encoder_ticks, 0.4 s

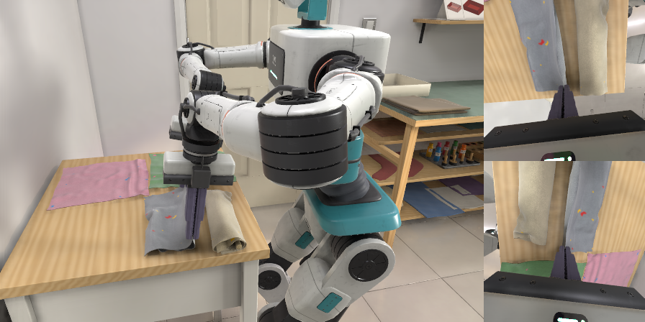R joints 86 12 -94 116 -111 89 6, 373 19 841, 26 4 -96, 96 13 26, 2. L joints 97 64 -105 137 78 -81 -8, 343 239 842, 14 2 -99, -98 -14 -14, 2. Torso joints 304. Base. Camera 292 841 1270, -7 -91 -41, -100 8 0
3023,2187,983,3363,785,3061,2116,2,3150,2776,855,3608,2932,1128,1963,2,304,0,0,2048

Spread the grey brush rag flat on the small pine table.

3001,2183,941,3417,715,3063,2182,0,3112,2777,831,3643,2868,1143,2008,0,304,0,0,2048
